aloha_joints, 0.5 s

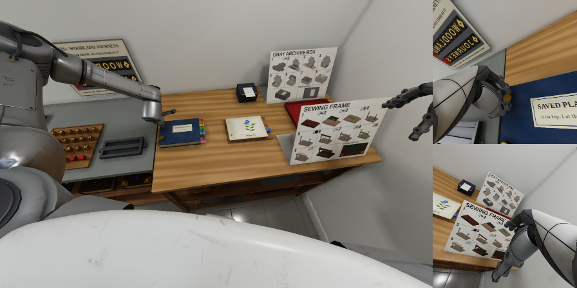R joints 6 136 -28 134 74 -18 60, 488 -466 1254, 0 0 -100, 100 0 0, 104, tips 9 -10 133, 25 112 135, 7 113 135, -11 113 131. L joints 81 63 -117 96 -136 54 -60, 598 399 931, 1 0 -100, -76 -65 -1, 11, tips 17 -38 133, 29 -68 135, 5 -64 134, -11 -44 66. Torso joints 879. Base. Head 9 57. Camera 123 11 1564, 53 9 -84, 16 -99 0
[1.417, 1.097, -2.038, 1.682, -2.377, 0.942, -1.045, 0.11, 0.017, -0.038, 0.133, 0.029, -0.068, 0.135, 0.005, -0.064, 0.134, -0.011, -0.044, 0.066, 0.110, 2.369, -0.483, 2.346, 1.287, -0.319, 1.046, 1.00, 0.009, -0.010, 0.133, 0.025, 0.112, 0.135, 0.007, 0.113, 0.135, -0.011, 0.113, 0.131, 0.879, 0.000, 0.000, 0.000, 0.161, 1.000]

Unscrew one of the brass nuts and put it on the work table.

[1.364, 0.973, -1.928, 1.471, -2.034, 1.266, -0.770, 0.00, 0.018, -0.057, 0.125, 0.023, -0.056, 0.131, 0.007, -0.058, 0.131, -0.011, -0.045, 0.060, 0.108, 2.369, -0.481, 2.346, 1.288, -0.320, 1.046, 1.00, 0.009, -0.010, 0.133, 0.025, 0.112, 0.135, 0.007, 0.113, 0.135, -0.011, 0.113, 0.131, 0.879, 0.000, 0.000, 0.000, 0.160, 1.000]
